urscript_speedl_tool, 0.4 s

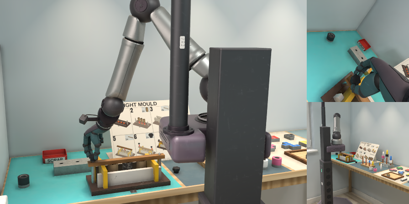R -227 433 1200, 0 100 0, -67 0 74, 27, tips 16 26 125, 24 68 126, 6 68 126, -10 40 66, -21 39 59. Base. Camera 565, 0 19 98, 100 -1 0

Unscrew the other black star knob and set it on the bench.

speedl(in_tool([-0.001, 0.001, 0.000, 0.00, -0.01, -0.04]), a=5)
rq_move(231)
set_thumb([0.005, 0.061, -0.022])
set_index([-0.004, -0.031, -0.010])
set_middle([-0.002, -0.028, -0.012])
set_ring([0.000, 0.000, -0.005])
set_little([-0.001, 0.000, -0.008])
set_base([0.000, 0.000, 0.000])
